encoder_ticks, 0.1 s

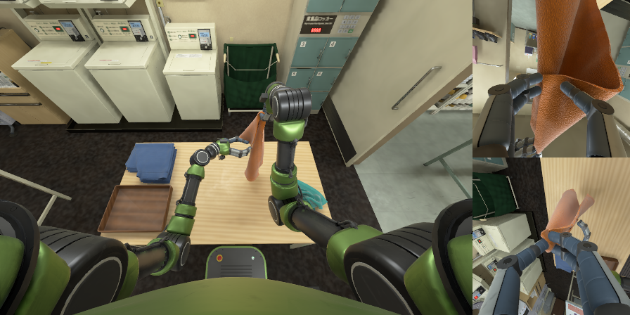R joints -15 25 134 -10 -94 -170, 597 -109 1386, 41 9 -91, -91 1 -41, 0, tips 0 -11 145, 12 3 146, -12 5 147. L joints -9 4 95 59 -37 -152, 599 -52 1176, 14 -98 -17, 98 16 -10, 28, tips 0 23 146, 12 -22 146, -12 -22 146. Torso joints 838. Base. Head 0 57. Camera 125 0 1831, 53 0 -85, 0 -100 0
1876,2334,3572,1933,978,110,0,0,-11,145,12,3,146,-12,5,147,1941,2090,3133,2718,1629,320,28,0,23,146,12,-22,146,-12,-22,146,838,0,0,2048,2047,2699

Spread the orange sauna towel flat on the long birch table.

1876,2334,3573,1933,978,110,0,0,9,134,12,-13,138,-12,-13,138,1941,2090,3133,2718,1629,320,28,0,22,145,12,-22,146,-12,-22,146,838,0,0,2048,2047,2699
